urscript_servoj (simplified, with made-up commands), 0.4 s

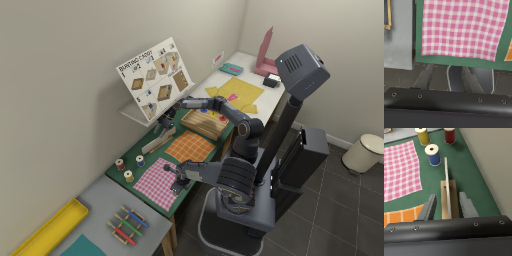R joints 49 87 90 85 -81 63 -31, 607 -131 99, 32 63 -71, 89 -46 -1, 45. L joints 9 10 15 134 -40 33 22, 349 198 126, 20 -6 -98, -26 -97 0, 55. Torso joints 470. Base. Camera 167 640 1065, 19 -67 -72, -96 -29 2
right: servoj([0.8469, 1.5149, 1.5748, 1.4880, -1.4212, 1.0953, -0.5340])
right: rq_move(150)
left: servoj([0.1651, 0.1810, 0.2680, 2.3308, -0.6991, 0.5676, 0.3842])
left: rq_move(127)
set_torso([0.470])
set_base([0.000, 0.000, 0.0000])

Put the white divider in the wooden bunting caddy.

right: servoj([0.8358, 1.5173, 1.5457, 1.4794, -1.4474, 1.1032, -0.5255])
right: rq_move(199)
left: servoj([0.1667, 0.1787, 0.2686, 2.3307, -0.6953, 0.5692, 0.3795])
set_base([0.000, 0.000, 0.0001])
